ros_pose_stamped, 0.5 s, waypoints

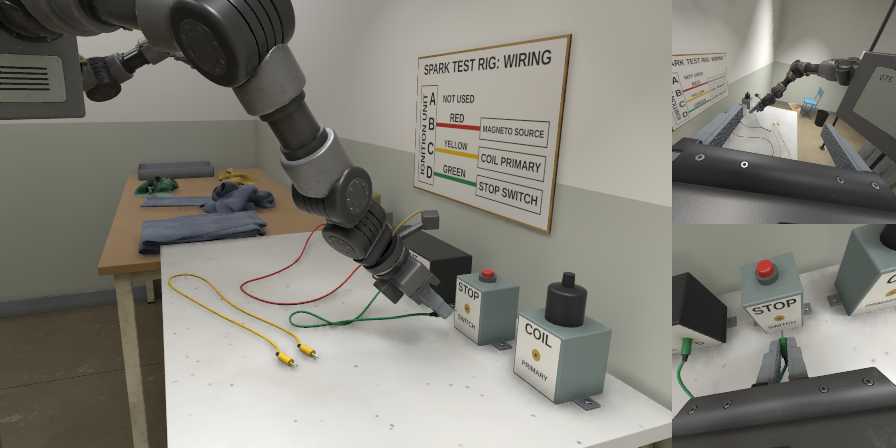R 464 -685 60, 65 -29 -71, -41 -91 0, 11. L 493 58 494, -33 -94 -9, -94 34 -5, 110. Base. Camera -163 -1102 383, 67 70 -25, 72 -69 0
right_pose: {position: {x: 0.4639, y: -0.6853, z: 0.0600}, orientation: {x: 0.903, y: -0.194, z: 0.375, w: 0.080}}
right_gripper: {position: 0.0108}
left_pose: {position: {x: 0.4935, y: 0.0582, z: 0.4937}, orientation: {x: 0.412, y: -0.614, z: 0.402, w: 0.540}}
left_gripper: {position: 0.1100}
base: {forward: 0.0000, left: 0.0000, turn_left: 0.000}

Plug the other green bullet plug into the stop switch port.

right_pose: {position: {x: 0.4726, y: -0.6890, z: 0.0601}, orientation: {x: 0.903, y: -0.194, z: 0.375, w: 0.080}}
right_gripper: {position: 0.0000}
left_pose: {position: {x: 0.4936, y: 0.0584, z: 0.4936}, orientation: {x: 0.412, y: -0.614, z: 0.402, w: 0.540}}
